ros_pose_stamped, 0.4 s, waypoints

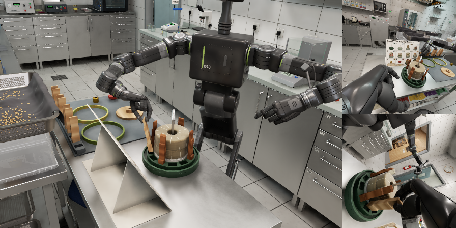R 529 -137 188, 28 51 -81, -52 79 32, 4, tips 15 37 124, 23 56 125, 5 55 126, -11 43 56, -22 42 50. L 431 317 292, -35 -62 -70, -87 49 0, 43, tips 15 -7 124, 15 -86 125, 6 -44 74, -10 -40 66, -22 -39 59. Base. Camera 1427 405 741, -81 -38 -45, -45 89 5
right_pose: {position: {x: 0.5294, y: -0.1372, z: 0.1880}, orientation: {x: -0.234, y: 0.923, z: 0.223, w: 0.208}}
right_gripper: {position: 0.0035}
right_thumb: {thumb_x: 0.0148, thumb_y: 0.0371, thumb_z: 0.1243}
right_index: {index_x: 0.0234, index_y: 0.0561, index_z: 0.1252}
right_middle: {middle_x: 0.0050, middle_y: 0.0551, middle_z: 0.1257}
right_ring: {ring_x: -0.0105, ring_y: 0.0430, ring_z: 0.0557}
right_little: {little_x: -0.0221, little_y: 0.0416, little_z: 0.0505}
left_pose: {position: {x: 0.4312, y: 0.3172, z: 0.2924}, orientation: {x: 0.465, y: -0.797, z: 0.194, w: 0.332}}
left_gripper: {position: 0.0431}
left_thumb: {thumb_x: 0.0151, thumb_y: -0.0068, thumb_z: 0.1240}
left_index: {index_x: 0.0151, index_y: -0.0862, index_z: 0.1253}
left_middle: {middle_x: 0.0062, middle_y: -0.0436, middle_z: 0.0741}
left_ring: {ring_x: -0.0100, ring_y: -0.0403, ring_z: 0.0657}
left_little: {little_x: -0.0216, little_y: -0.0389, little_z: 0.0594}
base: {forward: 0.0000, left: 0.0000, turn_left: 0.000}

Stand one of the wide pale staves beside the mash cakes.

right_pose: {position: {x: 0.5287, y: -0.1417, z: 0.1789}, orientation: {x: -0.255, y: 0.916, z: 0.228, w: 0.210}}
right_gripper: {position: 0.0000}
right_thumb: {thumb_x: 0.0171, thumb_y: 0.0576, thumb_z: 0.1161}
right_index: {index_x: 0.0215, index_y: 0.0466, index_z: 0.1217}
right_middle: {middle_x: 0.0050, middle_y: 0.0437, middle_z: 0.1195}
right_ring: {ring_x: -0.0103, ring_y: 0.0428, ring_z: 0.0558}
right_little: {little_x: -0.0214, little_y: 0.0411, little_z: 0.0509}
left_pose: {position: {x: 0.4312, y: 0.3173, z: 0.2923}, orientation: {x: 0.465, y: -0.797, z: 0.193, w: 0.332}}
left_gripper: {position: 0.0427}
left_thumb: {thumb_x: 0.0151, thumb_y: -0.0069, thumb_z: 0.1240}
left_index: {index_x: 0.0152, index_y: -0.0861, index_z: 0.1253}
left_middle: {middle_x: 0.0062, middle_y: -0.0436, middle_z: 0.0742}
left_ring: {ring_x: -0.0100, ring_y: -0.0403, ring_z: 0.0655}
left_little: {little_x: -0.0214, little_y: -0.0389, little_z: 0.0595}
